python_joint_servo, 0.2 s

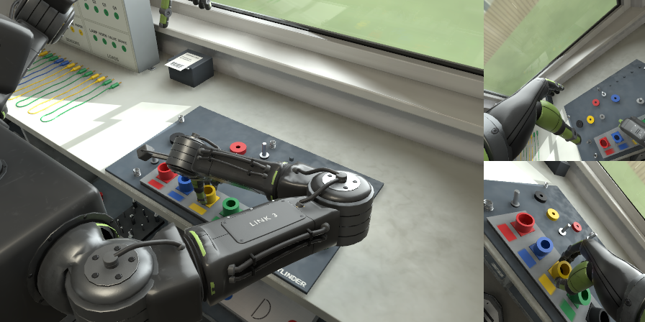R joints 85 27 -98 123 44 -76 82, 408 -3 46, -1 0 -100, 93 36 -1, 31, tips 15 23 124, 24 68 126, 6 69 125, -10 42 56, -22 41 51. L joints 111 20 -56 84 70 -115 55, 490 85 425, 0 0 -100, -100 0 0, 96, tips 15 12 123, 21 -106 124, 4 -106 125, -13 -107 122, -28 -104 102. Torso joints 400. Base. Camera -62 -485 709, 59 48 -65, 61 -79 -2
right.servo_j([1.480, 0.472, -1.717, 2.147, 0.761, -1.330, 1.438])
right.gripper.move(0.031)
right.move_thumb(0.015, 0.023, 0.124)
right.move_index(0.024, 0.068, 0.126)
right.move_middle(0.006, 0.069, 0.125)
right.move_ring(-0.010, 0.042, 0.056)
right.move_little(-0.022, 0.041, 0.051)
left.servo_j([1.929, 0.341, -0.976, 1.472, 1.219, -2.015, 0.966])
left.gripper.move(0.096)
left.move_thumb(0.015, 0.012, 0.123)
left.move_index(0.021, -0.106, 0.124)
left.move_middle(0.004, -0.106, 0.125)
left.move_ring(-0.013, -0.107, 0.122)
left.move_little(-0.028, -0.104, 0.102)
torso.move(0.400)
base.move(0.000, 0.000, 0.000)

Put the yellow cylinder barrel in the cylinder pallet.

right.servo_j([1.478, 0.472, -1.718, 2.143, 0.760, -1.326, 1.436])
right.gripper.move(0.016)
right.move_thumb(0.016, 0.031, 0.123)
right.move_index(0.024, 0.064, 0.125)
right.move_middle(0.006, 0.064, 0.124)
right.move_little(-0.021, 0.041, 0.051)
